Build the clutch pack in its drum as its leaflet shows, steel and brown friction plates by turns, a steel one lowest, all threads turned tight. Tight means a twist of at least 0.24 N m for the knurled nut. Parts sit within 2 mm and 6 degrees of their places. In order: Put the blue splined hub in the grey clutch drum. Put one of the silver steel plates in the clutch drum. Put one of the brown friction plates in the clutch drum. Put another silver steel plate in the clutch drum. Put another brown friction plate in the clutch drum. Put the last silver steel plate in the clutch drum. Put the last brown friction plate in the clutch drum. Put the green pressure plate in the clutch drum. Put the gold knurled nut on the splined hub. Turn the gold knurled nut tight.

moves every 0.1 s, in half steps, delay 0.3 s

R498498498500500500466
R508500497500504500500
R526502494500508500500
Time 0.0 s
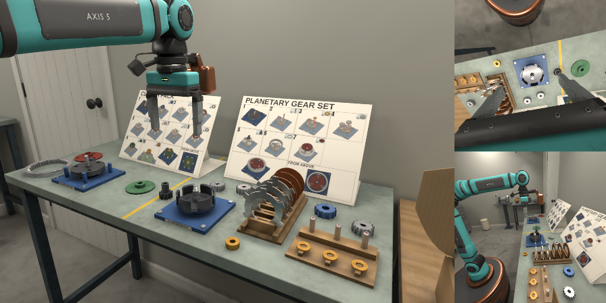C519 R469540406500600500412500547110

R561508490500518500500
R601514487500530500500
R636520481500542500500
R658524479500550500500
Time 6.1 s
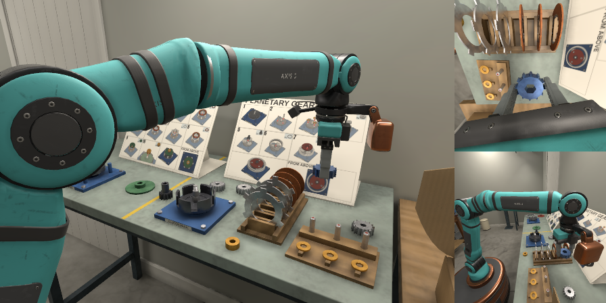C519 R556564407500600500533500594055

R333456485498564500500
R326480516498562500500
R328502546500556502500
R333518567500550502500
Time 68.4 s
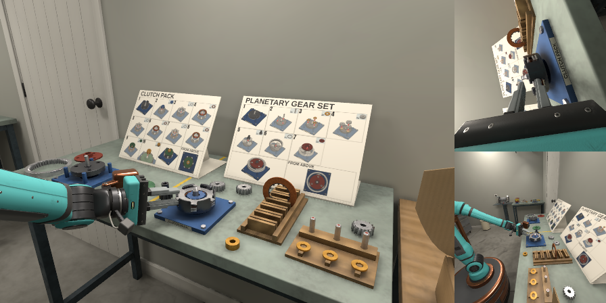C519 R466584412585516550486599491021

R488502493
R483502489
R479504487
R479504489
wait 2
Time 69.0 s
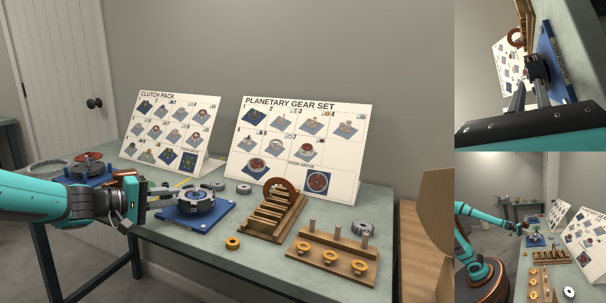C519 R465584412585516550486599492022

hold
R492482493
R489462491
R489420491
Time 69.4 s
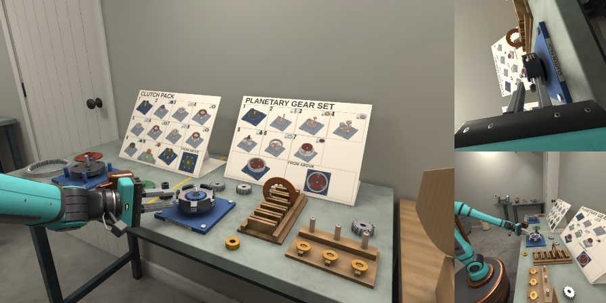C519 R463585411585517550486599491023

R496382496500498502500
R508350503498498504500
R518334505495496508500
R527328510491494509500
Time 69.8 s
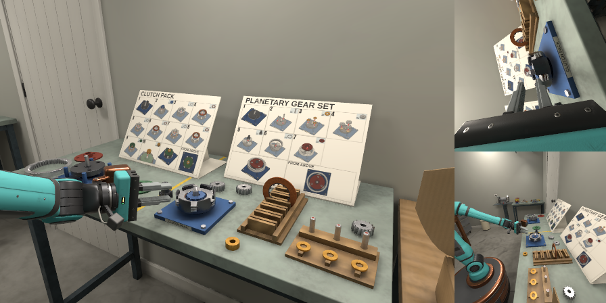C519 R462575410585517550485598491023

R535328514489492513497
R547330519487492517500
R554334524485490521500
R564340528480488523500
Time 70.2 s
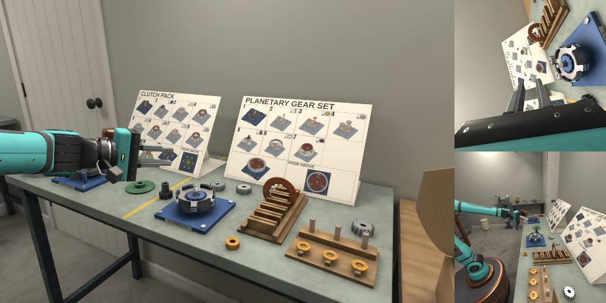C519 R466550412583524551481597486020

R570344531478486525500
R578350533476484528500
R586358534474482532500
R600374533469480538500
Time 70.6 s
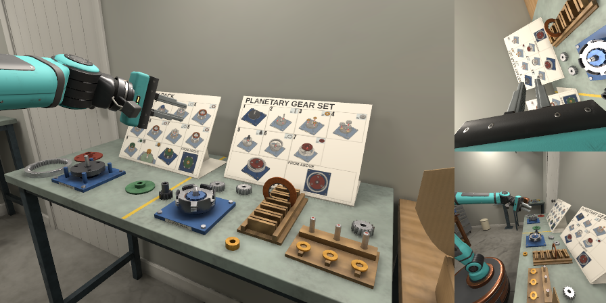C519 R475524416576539552470592475020

R614396530463476546500
R625442523456472551500
R631490513452470557500
R628546499452470559500
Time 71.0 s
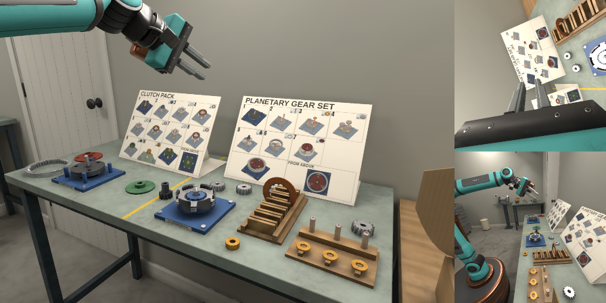C519 R490504422561562549456578457020

R623590486454472557500
R610622477456474553500
R598640471459476549500
R586652470463480544500
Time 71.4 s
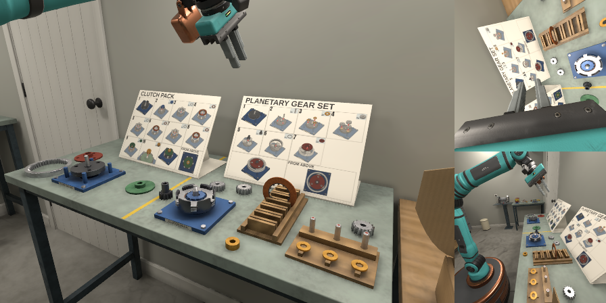C519 R509505424535585539446552434020

R576658473465482540500
R564664476472486532500
R552668479476488526500
R537666485483492519500
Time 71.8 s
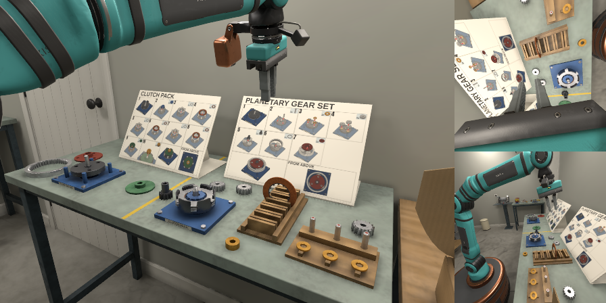C519 R526530420504598519447518417020

R523658488487494513500
R511626493
R502590496496498504500
R498552498
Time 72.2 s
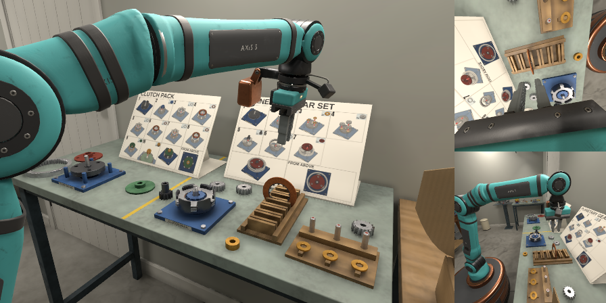C519 R534556418491599508450502413020

R496526500
R498510500
hold
hold
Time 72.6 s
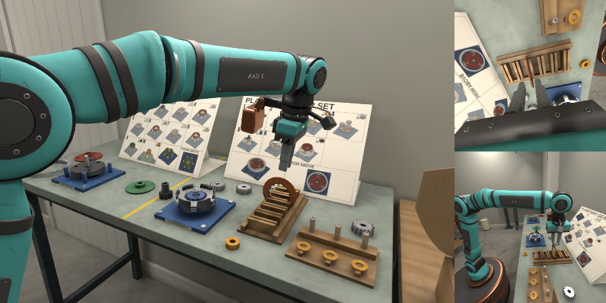C519 R535568417489599506451500413020

hold
hold
hold
R496498500
R494498500
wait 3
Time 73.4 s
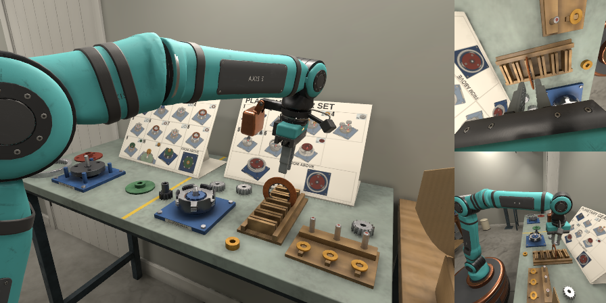C519 R535569417489599506451500413020

R496510502
R494524502
R492536503
R492536501
R494526502
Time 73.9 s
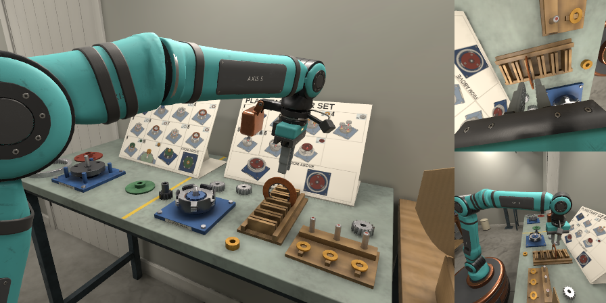C519 R534570417489599506451500413020

hold
hold
R496500500500500500480
hold
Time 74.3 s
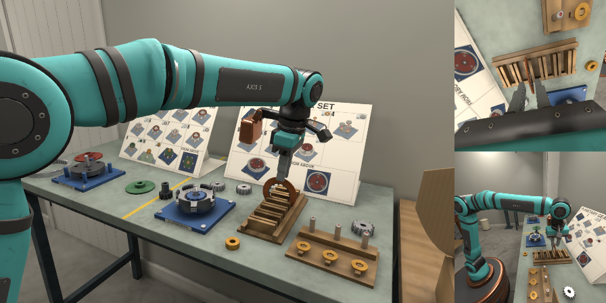C519 R534576418489599506451500413020

hold
hold
hold
hold
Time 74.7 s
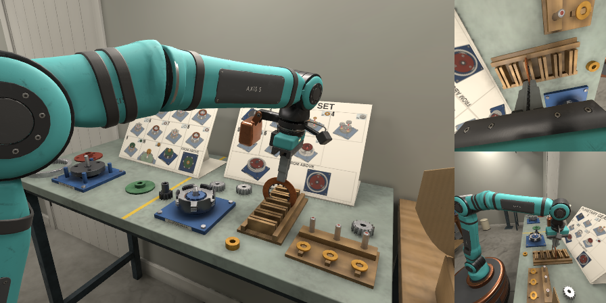C519 R533576418489599506451500413003

R498482500
R498462500
R498426500502500500500
R496392506504502496500
R486370527511506487500
R474360552522512473500
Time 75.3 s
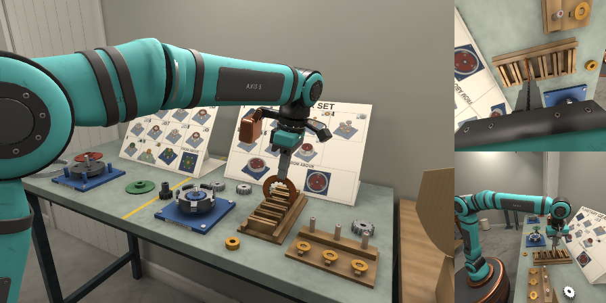C519 R533572418489599506451500413003

R461362577533518462500
R450366589541524453500
R436380588546528445500
R422398579550530439500
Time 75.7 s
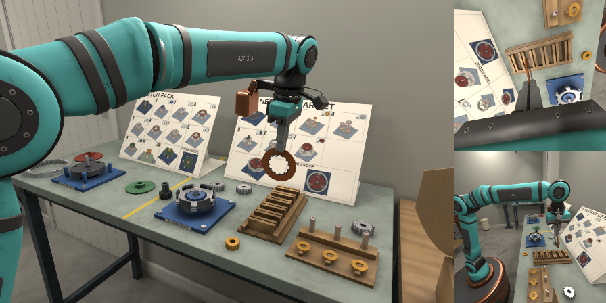C519 R531551425500599515447513416003

R404432558552530437500
R390464533552528437500
R378506500550526441500
R373540475546522447500
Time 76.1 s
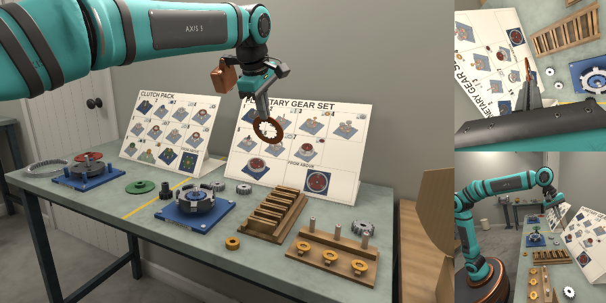C519 R520535437533587536444549433003

R375570455539518457500
R380586444533514462500
R384594436528514466500
R388596432528514468500
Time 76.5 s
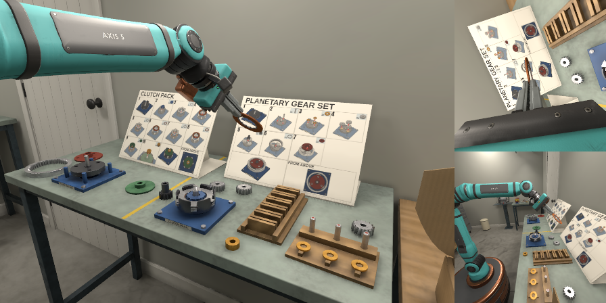C519 R502539435562562548455579457003

R390596432528514470500
R392594432526514470500
R400592437526512472500
R413588446522510475500
